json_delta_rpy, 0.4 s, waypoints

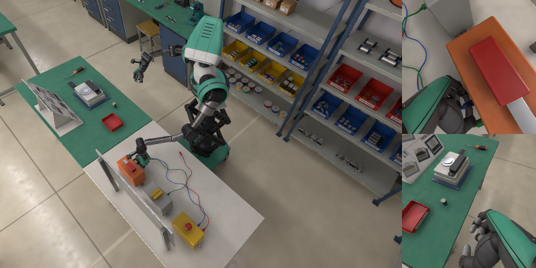R 462 -236 225, 15 55 -82, 48 -77 -42, 15, tips 17 26 106, 17 68 108, 7 43 74, -10 40 66, -21 39 59. L 573 340 41, 41 -41 -81, 44 -69 57, 0, tips 17 -36 105, 19 -57 107, 7 -45 63, -10 -42 56, -22 -42 51. Base. Camera 467 1247 1566, -20 -55 -81, -96 28 5

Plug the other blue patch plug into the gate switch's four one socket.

{"right": {"position": {"x": 0.5, "y": 0.3, "z": -0.2}, "thumb": {"thumb_x": -0.1, "thumb_y": 0.0, "thumb_z": 0.0}, "index": {"index_x": 0.3, "index_y": 0.7, "index_z": 0.3}, "middle": {"middle_x": 0.0, "middle_y": 0.0, "middle_z": 0.1}, "ring": {"ring_x": 0.0, "ring_y": -0.1, "ring_z": 0.0}, "little": {"little_x": 0.2, "little_y": 0.0, "little_z": 0.1}}, "left": {"position": {"x": 7.0, "y": 3.8, "z": 0.5}, "rotation": {"roll": 0.0, "pitch": -0.1, "yaw": 0.0}, "grip": 0.01, "thumb": {"thumb_x": 2.6, "thumb_y": -15.7, "thumb_z": -9.2}, "index": {"index_x": 4.0, "index_y": 16.1, "index_z": -11.0}, "middle": {"middle_x": 0.0, "middle_y": 0.7, "middle_z": -0.4}, "ring": {"ring_x": -0.5, "ring_y": 0.5, "ring_z": 0.7}, "little": {"little_x": 0.3, "little_y": 0.0, "little_z": -0.1}}, "base": {"forward": 0.1, "left": 0.0, "turn_left": 0.0}}
